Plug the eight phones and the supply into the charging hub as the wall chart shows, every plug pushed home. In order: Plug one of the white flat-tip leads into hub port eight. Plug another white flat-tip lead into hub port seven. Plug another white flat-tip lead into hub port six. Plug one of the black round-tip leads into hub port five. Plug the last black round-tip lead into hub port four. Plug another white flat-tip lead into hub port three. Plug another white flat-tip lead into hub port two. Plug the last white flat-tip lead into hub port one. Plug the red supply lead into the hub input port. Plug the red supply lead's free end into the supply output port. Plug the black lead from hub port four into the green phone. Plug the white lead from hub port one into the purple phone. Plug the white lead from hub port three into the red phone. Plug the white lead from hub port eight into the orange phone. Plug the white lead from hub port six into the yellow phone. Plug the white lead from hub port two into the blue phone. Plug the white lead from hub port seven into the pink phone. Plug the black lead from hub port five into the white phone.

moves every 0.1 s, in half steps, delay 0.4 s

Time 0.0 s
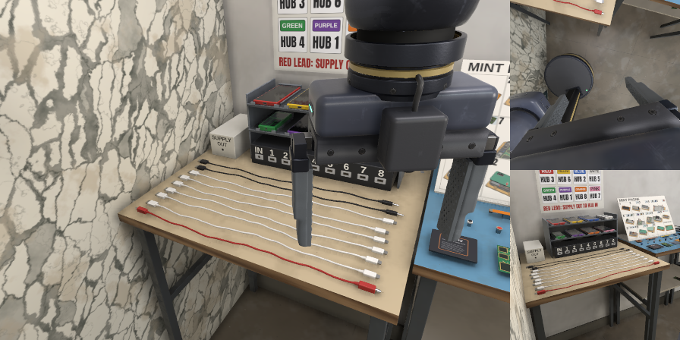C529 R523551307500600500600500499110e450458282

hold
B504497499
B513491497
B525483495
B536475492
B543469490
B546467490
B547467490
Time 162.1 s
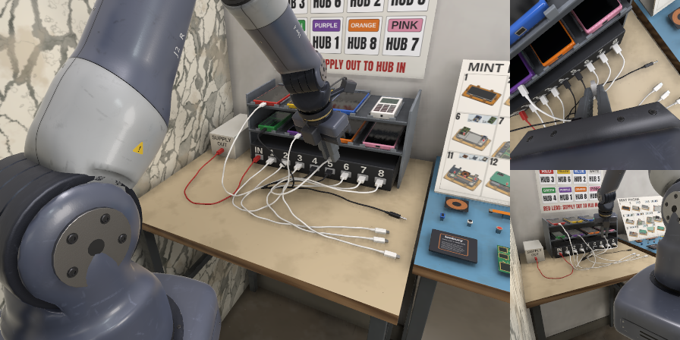C529 R538593425530591529570500429011e488478360

R511500522500490500500
R506500510
R504498505
R501498503
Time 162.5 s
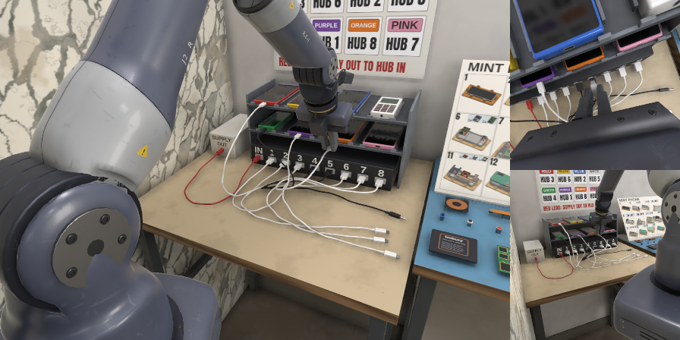C529 R539592435522591536585500448011e491482362

hold
R500498500
hold
hold
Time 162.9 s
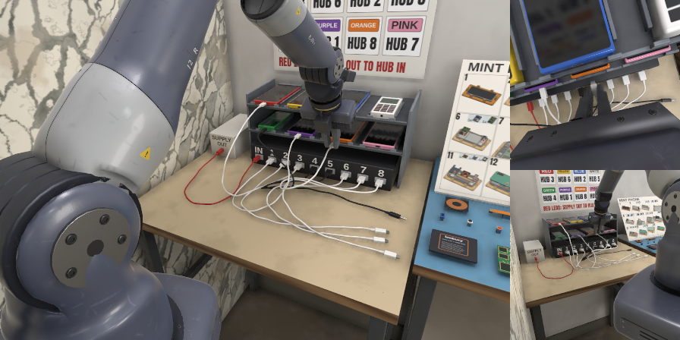C529 R541592439520591537588500452011e492484364

hold
R503498504
R506498510
R506498510
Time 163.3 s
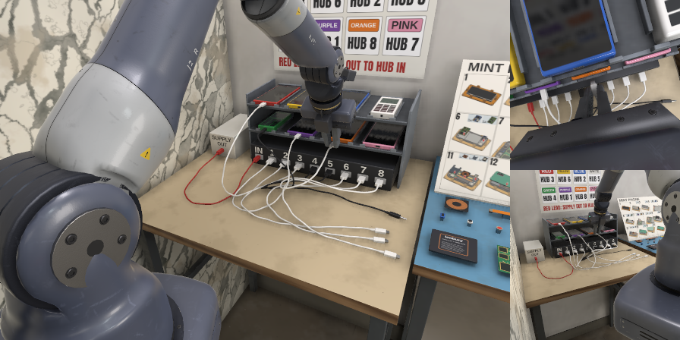C529 R541592439520591537588500452011e493485364

R504498509
R504498509
R508498511
R509498514
R510498516
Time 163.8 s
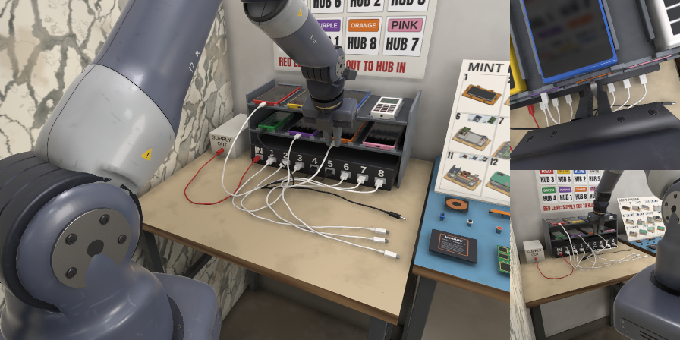C529 R542592441520591537587500452011e493486365

R509498514
hold
R501498503
R497498496
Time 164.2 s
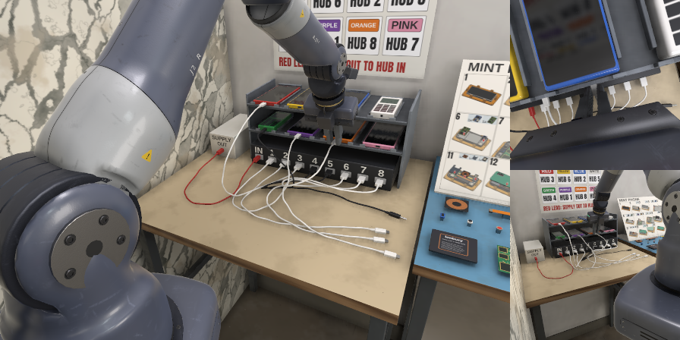C529 R543592443520591536588500452011e494488366

R497498494
hold
hold
R499498497
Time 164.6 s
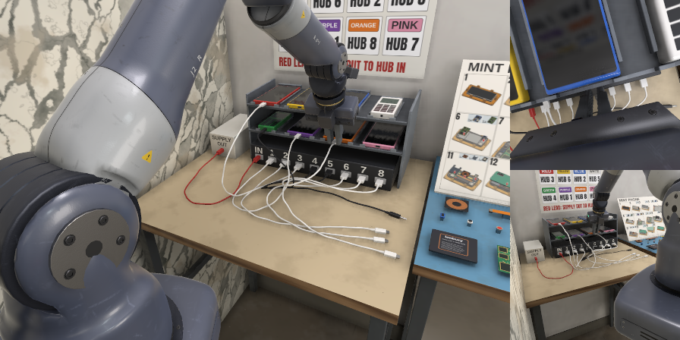C529 R543592443520591536587500452011e494487366

R499498497500500500514
R499498497500500500509
hold
hold
R497498496
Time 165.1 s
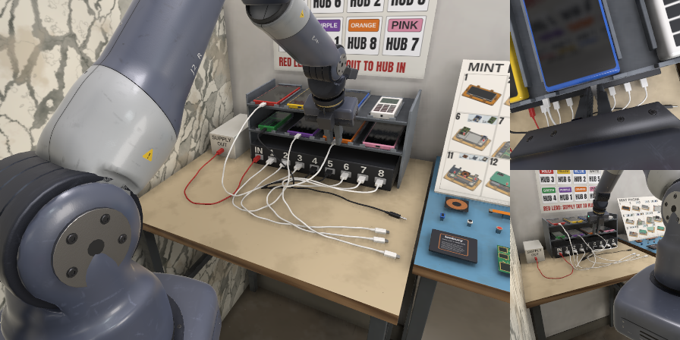C529 R543592443520591537588500452011e493487366

R490490481500502500500
R481484463500508500500
R477482454500518500500
R476486451500528500500
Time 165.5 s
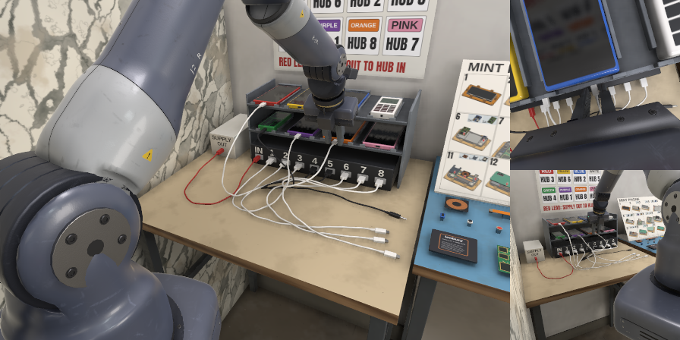C529 R543592442520591537588500452020e493487366

R479490449500534500500
R483496446500536500504
R492502446500536500500
R500508448500536500500
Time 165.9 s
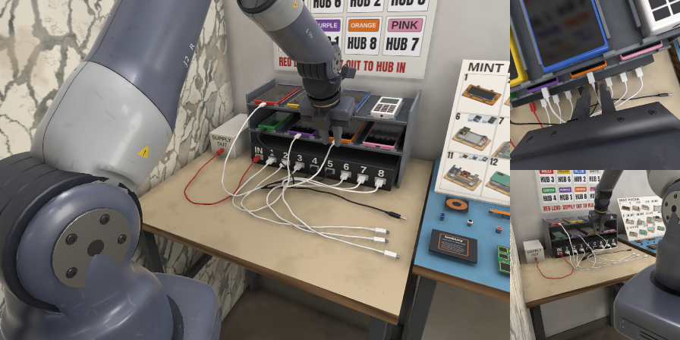C529 R539589435524591535583500444020e489480361

R507512447500536500500
R510518446500534500500
R514520447500536500500
R517522446498536499500
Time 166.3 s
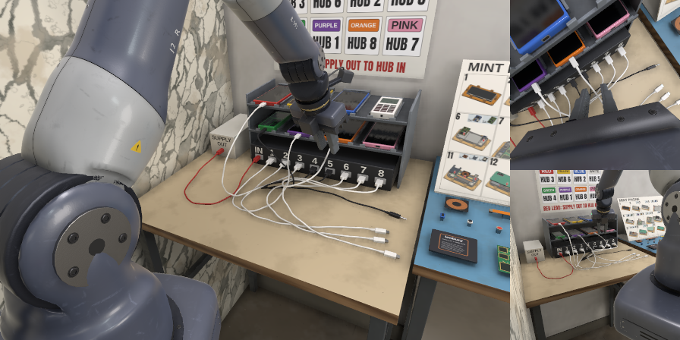C529 R536589423532591528565500424024e486475357

R517522446498536499500
R517522446500536500500
R515522445500536500500
R517522446500534500500
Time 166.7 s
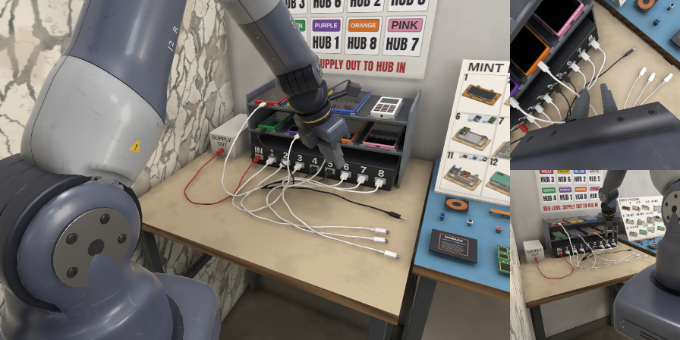C529 R538592414537591520545501411024e486475357

R516522447500534500500
R515522445498536499500
R514522447498536499500
R515522449501534498500
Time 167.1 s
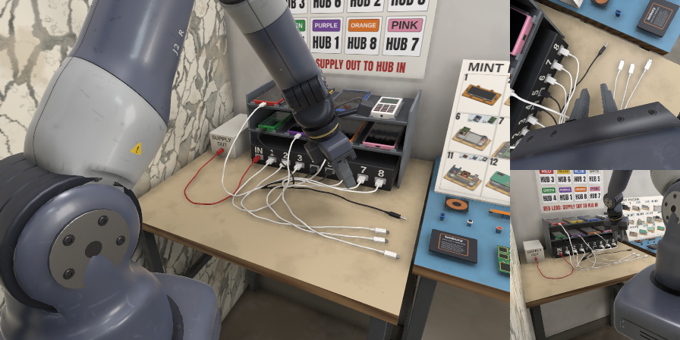C529 R542598402541591509520500402024e489476356

R519524456501532498500
R522526462500532500500
R522526475500526500500
R519524485500518500500
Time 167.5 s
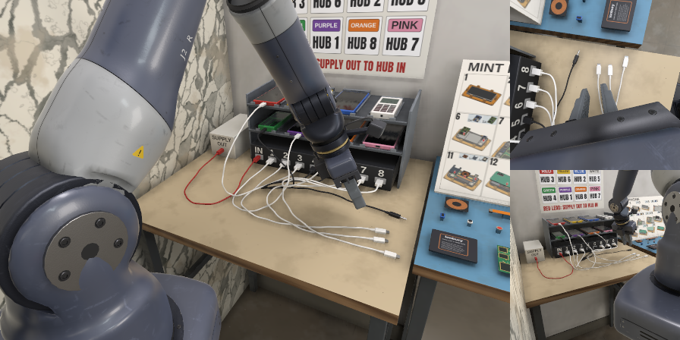C529 R546603391542591497493500400024e493479357

R513514493
R509506496
R504502497500500500500
R501502498
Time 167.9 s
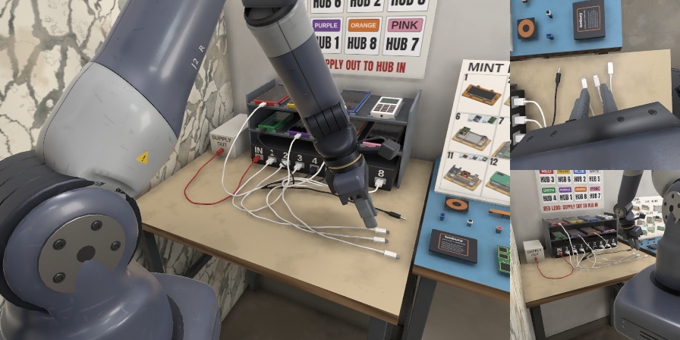C529 R551608383540591488471500404024e498483357

hold
R501500498
hold
R500500500
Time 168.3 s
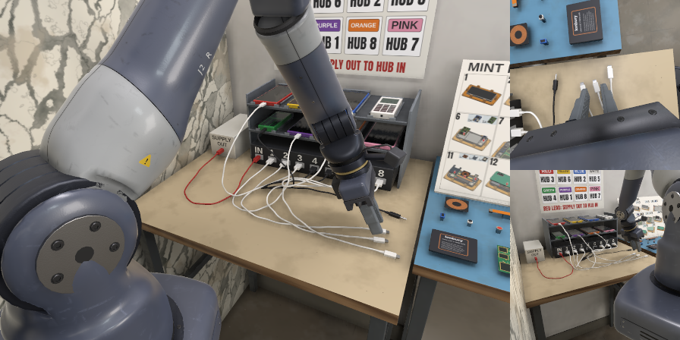C529 R553611382540591487467500405024e501485358

hold
hold
R499512497500500500496
R502524496
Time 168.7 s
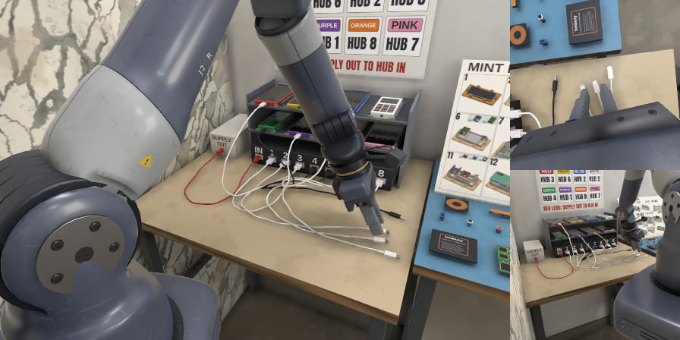C529 R553611382540591487468500405024e501485358

R501526498
R501520498
R498518499
R500516500
hold
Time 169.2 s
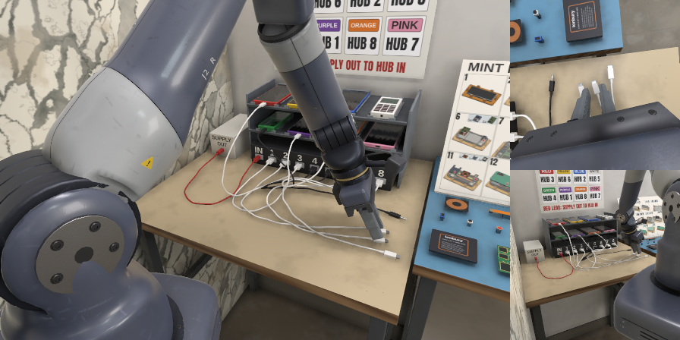C529 R553615381540591486467500405020e502487359

hold
R499504497500500500481
hold
R499504497
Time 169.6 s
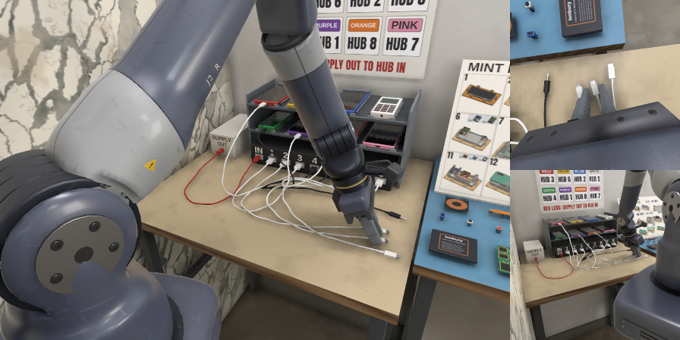C529 R553618382540591486468500405019e504490361

hold
hold
hold
hold
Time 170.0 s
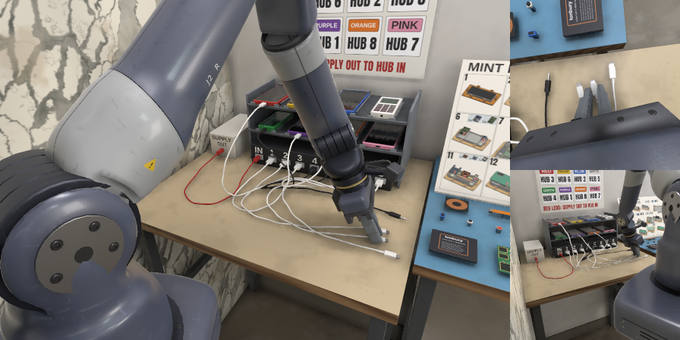C529 R554618382540591487468501405011e504490361

hold
R498484495499496502500
R499462497499490502500
R496440507500480500500
R490436515500472500500
R482442531500468500500
R472450544500466500500
R464458556500466500500
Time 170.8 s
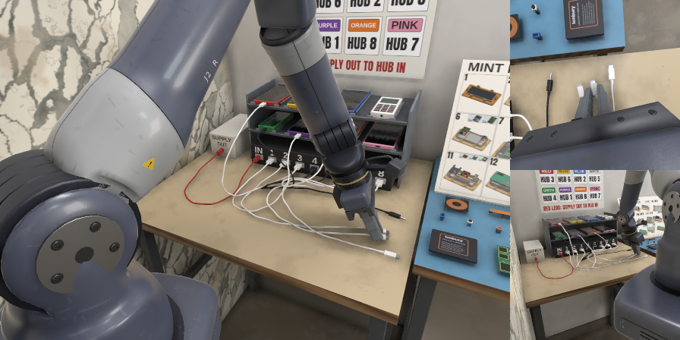C529 R554614382540591488471500404011e502487359

R460462563500464500500
R460464565500464500500
R458464564500464500500
R459466562502466501500
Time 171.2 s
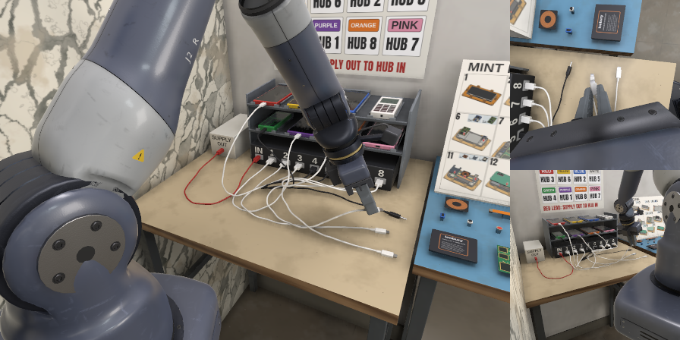C529 R549601389542591499497500400011e492477354

R460466563502466501500
R460464565500464500500
R460466565500466500500
R460466565502466501500
